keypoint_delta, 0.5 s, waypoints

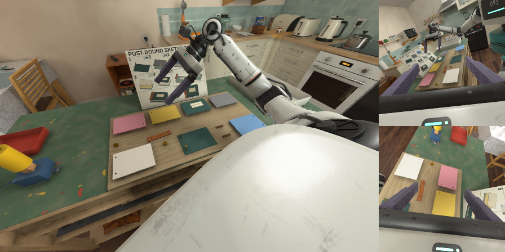R -105 263 453, -70 69 -20, -41 -15 90, 128. L -398 208 45, 74 7 67, 63 27 -73, 128. Base. Head -45 46. Camera 460, 0 72 69, 100 0 0

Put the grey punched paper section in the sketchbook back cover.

R560552592602564555597565553 L500500500500500500500500500 B500500500 E501500
